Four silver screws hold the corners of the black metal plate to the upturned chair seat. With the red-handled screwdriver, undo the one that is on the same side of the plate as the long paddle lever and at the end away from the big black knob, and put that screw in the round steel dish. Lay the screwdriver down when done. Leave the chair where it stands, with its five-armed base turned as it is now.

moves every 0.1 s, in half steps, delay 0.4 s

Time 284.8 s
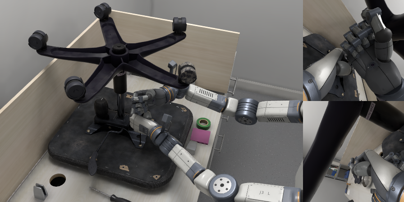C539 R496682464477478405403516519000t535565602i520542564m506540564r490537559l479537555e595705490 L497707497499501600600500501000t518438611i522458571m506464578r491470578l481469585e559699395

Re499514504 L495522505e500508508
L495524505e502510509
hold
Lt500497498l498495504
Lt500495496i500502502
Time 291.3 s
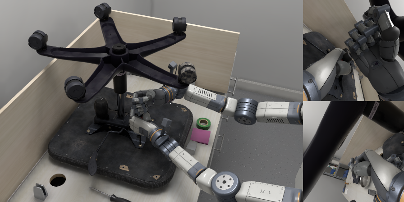C539 R496684464480482404402511518000t535565602i520542564m506540564r490537559l478537554e593705490 L497709498498494600600500502000t518435609i521456568m505461566r491465560l480469570e561701400

Li500500495m501499495r499496500
Rl501501500 Lm501499494r499496501
Lt501483485m502500493r500495502
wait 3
L511496507518500494500
L513494507517498488500e500510492
Rl500499500 L515494508518498484500e498510489
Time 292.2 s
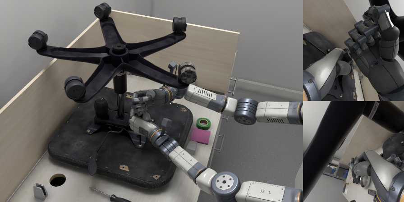C539 R496684464480482404402511518000t535565602i520542564m506540564r490537559l479538554e593705490 L497709498498494600600500502000t516434608i521455568m506461566r491465561l481470563e561701400

L520496511519500482500t503484487i500502496m500498496r500498497e500510492
L521496515516500483500e506512499
L518498519i500501496m500499495r499498496e508510510
Rl499500500 Li500500495m500499494
R501500504500500500500 L501500502500500500500m501500493
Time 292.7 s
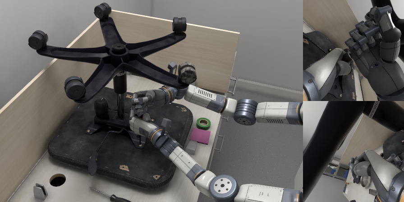C539 R496683463480481404402512518000t535565602i520542564m506540564r490537559l479538554e594706491 L497709497496493600600497504000t516435608i521456568m506461566r490465561l481470564e560701397

Lr500497499
Li500502497m501499497
Lm500498496r500496500
R500502498 Li499503498m500499495r500496500
Lt501484487m500499494r500496501
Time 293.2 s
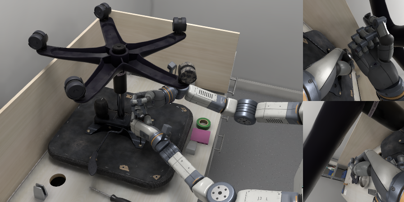C539 R495683462477483404403514520000t535565602i520542564m506540564r490537559l478537554e594706492 L500707494503488599600501497000t517434608i521455567m505461566r490465559l480469564e558703392

R500492500 L496498501m500500493
R500486500 L498494501t500483486r500496500
R500484500 L498492500
R501486502 L498496500498500500500
R501490506494500499500 L493502504494498501500
